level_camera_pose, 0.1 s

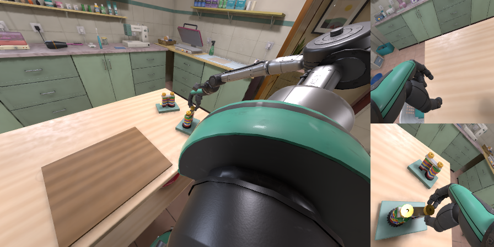R 93 371 607, 0 100 0, -56 0 83, 24, tips 15 28 124, 24 68 125, 7 66 125, -10 42 56, -22 41 51. L -576 295 -112, 12 97 23, 87 0 -49, 31, tips 15 -15 124, 15 -79 125, 6 -44 74, -10 -40 66, -21 -39 60. Base. Head -61 36. Camera 1295, 8 63 77, 99 -12 0
R523593402500600500444500583024t500500500i500500500m500500500r500500500l500500500 L356574222512597523587500451031t500500500i500500500m500500500r500500500l500500500 B500500500 E500500

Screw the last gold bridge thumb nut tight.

R523593402500600500424500565028t500498500i500502500m500502500l501500500 L356574222512597522587500451031 E501500
